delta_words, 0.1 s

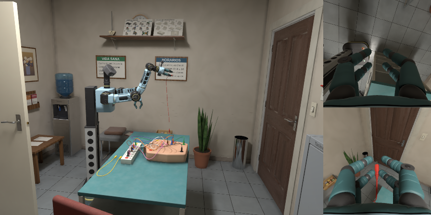R 83 60 2036, 87 27 40, 42 0 -91, 17, tips 18 -16 131, 19 17 131, -19 10 131, -19 -12 131. L -272 487 2478, -1 100 10, 99 0 10, 24, tips 19 20 131, 19 -20 131, -19 -20 131, -19 21 132. Base. Camera 693, 0 19 98, 100 -2 0

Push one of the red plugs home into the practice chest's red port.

R right 13 up 1 away 11 cw 9 tipright 1 close 1m500487494r499515493 L right 0 close 1i500500500m500500500r500500500 B500500500
